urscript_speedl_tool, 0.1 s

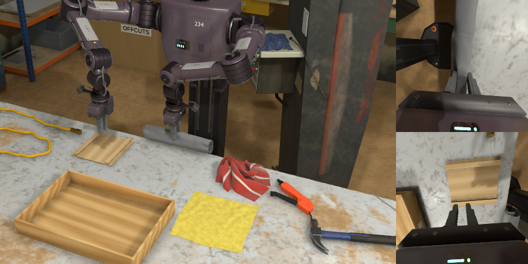R -330 983 1595, 0 100 0, 37 0 93, 18. L -54 1054 1689, 4 100 9, -39 10 -92, 23. Base. Camera 1114, 2 53 85, 100 -3 0

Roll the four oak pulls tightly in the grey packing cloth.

speedl(in_tool([0.000, 0.000, 0.000, 0.00, 0.00, 0.00]), a=5) # right
rq_move(213) # right
speedl(in_tool([0.003, -0.012, -0.039, 0.00, 0.00, 0.00]), a=5) # left
rq_move(207) # left
set_base([0.000, 0.000, 0.00])
